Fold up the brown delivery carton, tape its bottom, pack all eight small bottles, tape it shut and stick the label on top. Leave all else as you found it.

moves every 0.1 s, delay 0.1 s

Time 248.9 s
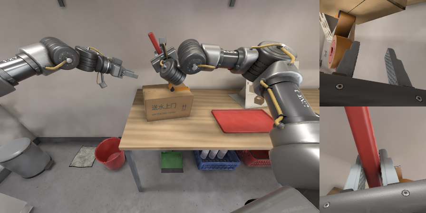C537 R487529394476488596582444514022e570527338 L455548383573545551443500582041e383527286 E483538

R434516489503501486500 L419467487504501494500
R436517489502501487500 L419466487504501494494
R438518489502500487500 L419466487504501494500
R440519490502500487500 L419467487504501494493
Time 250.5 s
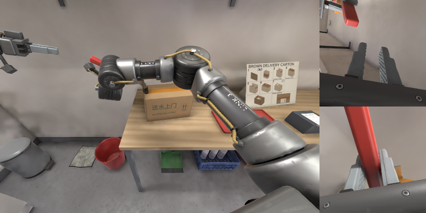C537 R439542386472492596552415508022e521526331 L393522373580527554444500583022e369521272 E483538

R501501501
hold
L500500500
R493506500500500499500
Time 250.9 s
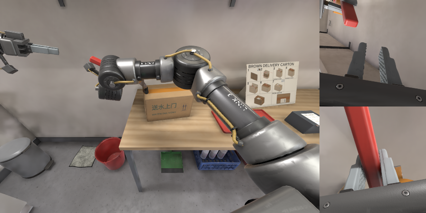C537 R439542386472492596552415508022e521526331 L393522373580527554444500583022e369521272 E483538

R476516497501500492500
R462527494503500486500
R460533492503500485500
R469535494502500486500
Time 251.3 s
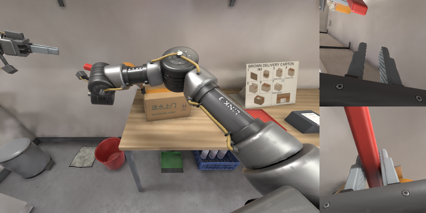C537 R427551384471494596537407505022e509528325 L393522373580527554444500583022e369521272 E483538

R483533497502500486500
R495526498502500487500
R503517499502500491500
R506512500
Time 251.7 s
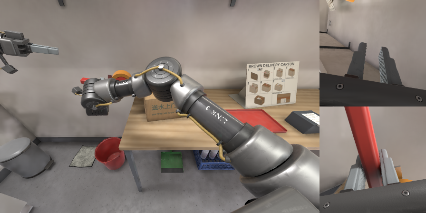C537 R423562383470496595523403503022e502532321 L393522373580527554444500583022e369521272 E483538

R505517501
R504524501
R503529501e500519503
R505517501500500501500e506515508
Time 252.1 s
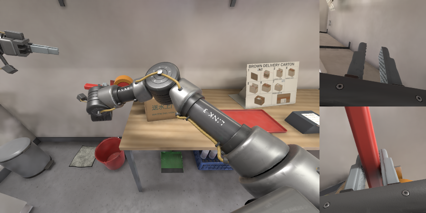C537 R424572383470496595523403504022e503537323 L393522373580527554444500583022e370521272 E483538

R510492502498500509500e516503513
R516468503497500517500
R521461503497500521500
R524464503497500521500
